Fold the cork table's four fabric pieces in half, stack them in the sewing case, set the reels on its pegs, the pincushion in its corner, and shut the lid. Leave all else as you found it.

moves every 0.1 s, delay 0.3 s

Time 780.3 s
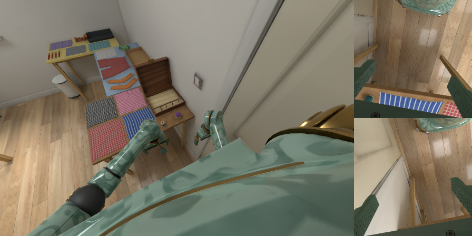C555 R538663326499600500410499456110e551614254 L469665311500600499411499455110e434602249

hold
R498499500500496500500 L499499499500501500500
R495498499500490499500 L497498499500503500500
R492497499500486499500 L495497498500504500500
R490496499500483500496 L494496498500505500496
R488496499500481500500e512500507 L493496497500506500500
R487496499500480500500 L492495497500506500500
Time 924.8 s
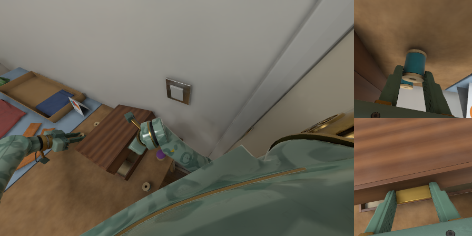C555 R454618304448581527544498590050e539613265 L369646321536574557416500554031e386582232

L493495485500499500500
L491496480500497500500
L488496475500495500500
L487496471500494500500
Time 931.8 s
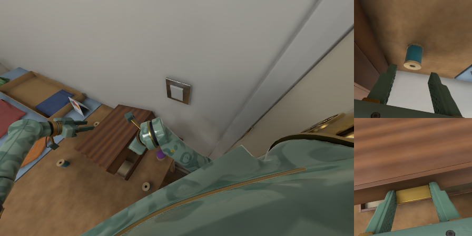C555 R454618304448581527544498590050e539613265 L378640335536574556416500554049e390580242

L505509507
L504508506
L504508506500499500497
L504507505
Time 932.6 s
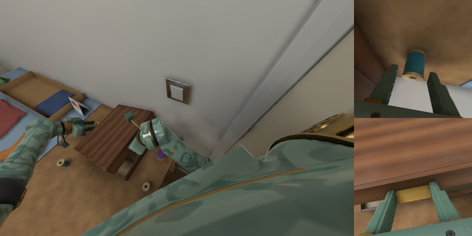C555 R454618304448581527544498590049e539613265 L382647340536574557416500554046e397578252

L501500499500500500497
hold
L500499500500500500497
L500499500
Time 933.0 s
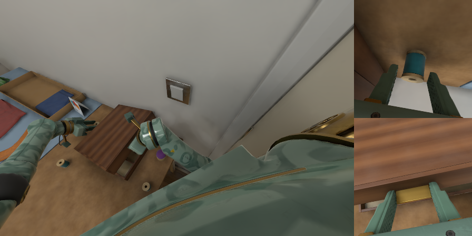C555 R454618304448581527544498590050e539613265 L382648340536574557416500554045e397578252

L500499500500500500497
hold
L501499500500500500497
hold
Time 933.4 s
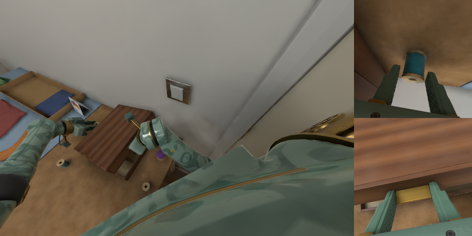C555 R454618304448581527544498590050e539613265 L382648340536574557416500554040e397578253

L500500499500500500497
hold
L500500500500500500497
hold
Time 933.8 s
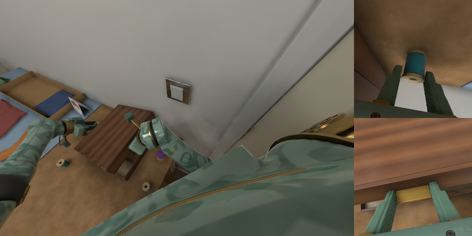C555 R454618304448581527543498590050e539613265 L382648340536574556416500554034e397578252

hold
hold
L498496499
L495493497
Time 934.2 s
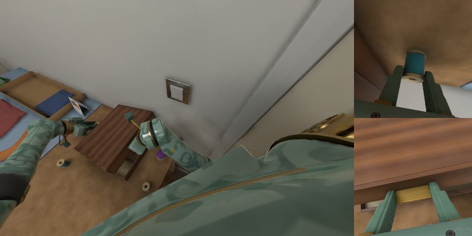C555 R454618304448581527543498590050e539613265 L382648340536574557416500554031e397578253

L493491495
L493490493
L493489490
L493488488
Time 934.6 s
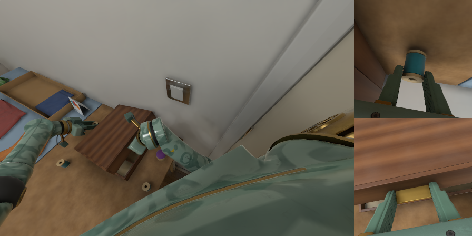C555 R454618304448581527543498590050e539613265 L380645339536574556416500554031e395579250

L492487485e484499478
L491486482
L490485477500500500500
L488483474
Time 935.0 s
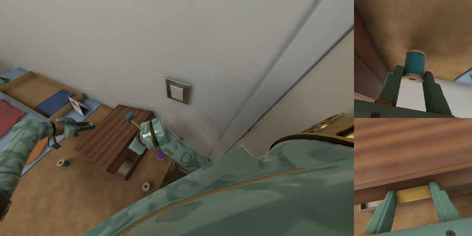C555 R454618304448581527543498590050e539613265 L377641335536574557416500554031e391580244

L486484471500499500500
L486485469
L487488470500499500500
L488491471500498500500
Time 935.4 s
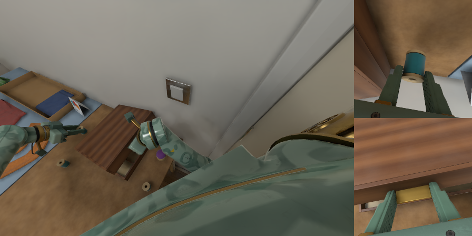C555 R454618304448581527543498590050e539613265 L372635325535574557415500553031e383579231

L491494470500498499500
L494496468500497499500
L498497467500495500500
L502498466500494500500
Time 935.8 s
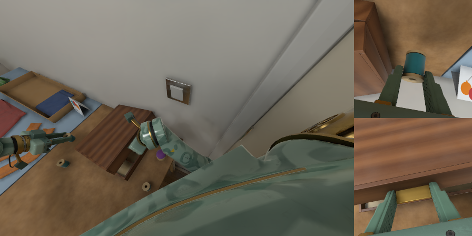C555 R454618304448581527543498590050e539613265 L367630312533575558414500550031e378576217

L506498469500494500500e494483464
L510499473500495499500
L512500478500495499500
L513500482500496500500
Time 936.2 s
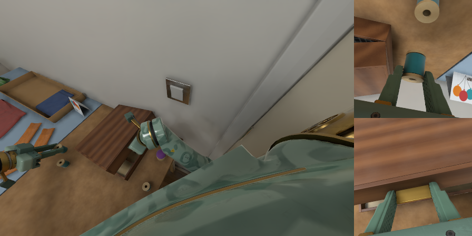C555 R454618304448581527543498590050e539613266 L367629296528575561409499542031e374570196

L514500484500496500500
L515500484500496500500
L517500484500496500500
L519500485500496499500
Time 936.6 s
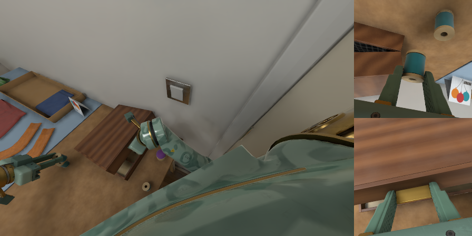C555 R454618304448581527543498590050e539613265 L372629287523574563407499536031e373563186

L520500486500497499500
L519500488500497500500
L512499493
L505499498
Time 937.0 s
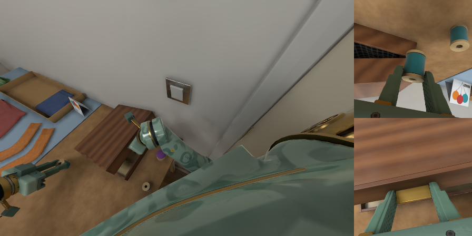C555 R454618304448581527543498590050e539613265 L379629281520574564405500531031e373558181

L501500500
hold
hold
R501499500 L501500501 B500500501
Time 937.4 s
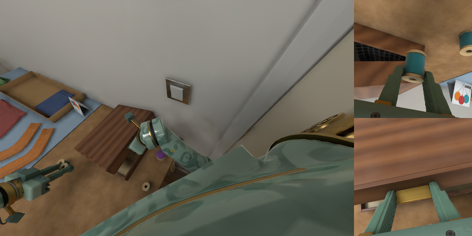C555 R454618304448581527543498590050e539613265 L383629279519574564404500529031e373554179

R502499501500501500500 L502500503500501500500 B500500503
R504499503500502500500 L502499505 B499500506
R505499504 L503499507500501500500 B499500508
R506499504500503500500 L504499509500502500500 B499500510
